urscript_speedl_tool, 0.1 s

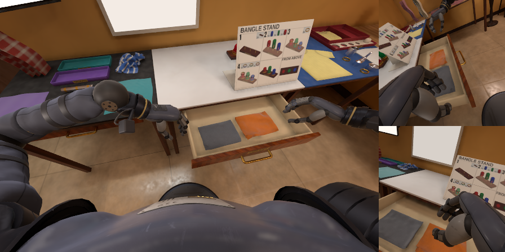R 397 400 301, -56 82 14, -28 -34 90, 25, tips 15 27 125, 21 67 126, 4 67 126, -12 67 122, -28 69 109. L -45 389 209, 19 96 -20, -91 10 -40, 29, tips 15 -25 124, 21 -69 125, 4 -69 125, -13 -69 122, -28 -71 109. Base. Head -3 58. Camera 1302, 0 85 53, 100 0 0

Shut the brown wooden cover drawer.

speedl(in_tool([0.000, 0.000, 0.000, 0.00, 0.00, 0.00]), a=5) # right
rq_move(188) # right
set_thumb([0.000, 0.000, 0.000]) # right
set_index([0.000, 0.000, 0.000]) # right
set_middle([0.000, 0.000, 0.000]) # right
set_ring([0.000, 0.000, 0.000]) # right
set_little([0.000, 0.000, 0.000]) # right
speedl(in_tool([0.000, 0.000, 0.000, 0.00, 0.00, 0.00]), a=5) # left
rq_move(178) # left
set_thumb([0.000, 0.000, 0.000]) # left
set_index([0.000, 0.000, 0.000]) # left
set_middle([0.000, 0.000, 0.000]) # left
set_ring([0.000, 0.000, 0.000]) # left
set_little([0.000, 0.000, 0.000]) # left
set_base([-0.188, 0.000, 0.00])
set_head([0.00, 0.00])
